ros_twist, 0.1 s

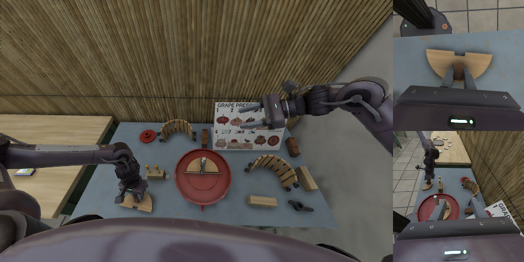R 480 -126 390, 10 85 -52, 98 -1 17, 58. L 247 306 36, -27 3 -96, 8 100 0, 22. Base. Camera 130 8 733, 62 6 -78, 10 -99 0

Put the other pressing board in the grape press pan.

right_twist: {linear: {x: 0.000, y: 0.000, z: 0.000}, angular: {x: 0.00, y: 0.00, z: 0.00}}
right_gripper: {position: 0.058}
left_twist: {linear: {x: 0.000, y: 0.000, z: 0.000}, angular: {x: 0.00, y: 0.00, z: 0.00}}
left_gripper: {position: 0.000}
cmd_vel: {linear: {x: 0.000, y: 0.000}, angular: {z: 0.00}}
